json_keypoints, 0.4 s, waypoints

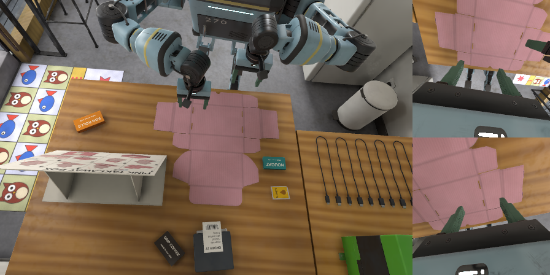R 516 -80 143, 0 -1 -100, 11 -99 1, 80. L 434 94 228, 1 -2 -100, 3 -100 2, 75. Base. Camera 984 -17 889, -42 1 -91, -15 99 8
{"right": {"points": [515.6, -78.3, 262.8, 510.3, -30.1, 142.2, 521.1, -129.5, 143.5]}, "left": {"points": [433.0, 96.7, 347.9, 436.1, 46.7, 229.0, 432.8, 141.6, 226.9]}, "base": [0.0, 0.0, 0.000]}

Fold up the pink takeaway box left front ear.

{"right": {"points": [509.4, -39.3, 212.8, 504.3, 9.4, 92.4, 515.1, -90.0, 93.3]}, "left": {"points": [385.8, 153.6, 247.8, 390.0, 100.2, 130.3, 381.7, 194.7, 125.5]}, "base": [0.0, -0.4, 0.000]}
